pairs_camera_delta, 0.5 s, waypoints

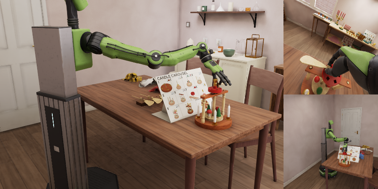R 446 -70 1615, 15 91 38, 52 25 -82, 54, tips 20 37 125, 22 60 125, 4 153 102, -18 144 98. Base. Camera 672, -2 -95 -30

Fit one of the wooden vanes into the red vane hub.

position x=+0 y=+11 z=+4 rotation rx=-0.2 ry=-0.1 rz=+0.0 grip=-15 thumb thumb_x=+1 thumb_y=+11 thumb_z=-3 index index_x=-1 index_y=-10 index_z=-3 middle middle_x=+0 middle_y=+0 middle_z=+0 ring ring_x=+0 ring_y=+0 ring_z=+0
